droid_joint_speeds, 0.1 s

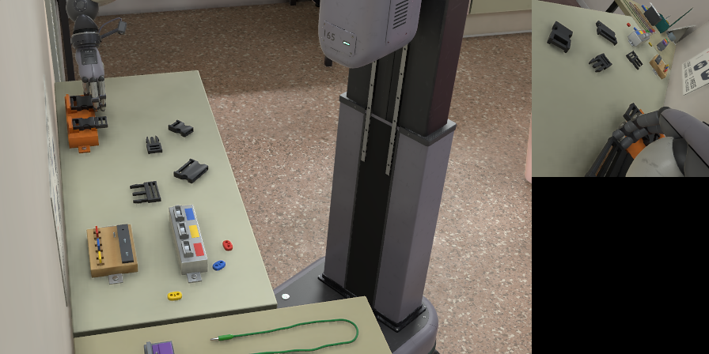R joints 114 85 34 73 -34 -58 -98, 396 -446 39, 1 0 -100, 52 86 0, 52, tips 13 5 104, 19 70 106, 5 70 106, -9 36 47. Torso joints 807. Base. Camera 1320 966 1058, -58 -56 -59, -71 70 3

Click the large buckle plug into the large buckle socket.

[0.01, 0.00, 0.00, 0.00, -0.01, -0.01, 0.01, 0.11, 0.000, -0.017, 0.000, 0.000, 0.027, 0.001, 0.000, 0.031, 0.000, 0.000, -0.002, 0.012, 0.000, 0.000, 0.000, 0.00]
